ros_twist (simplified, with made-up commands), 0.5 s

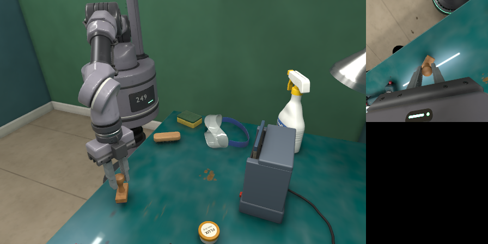R 529 -391 76, 0 0 -100, 0 100 0, 28. Camera 1018 -638 556, -60 62 -51, 74 68 -4

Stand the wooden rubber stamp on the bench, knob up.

twist: {linear: {x: 0.001, y: 0.002, z: -0.030}, angular: {x: 0.00, y: 0.00, z: 0.00}}
gripper: {position: 0.000}
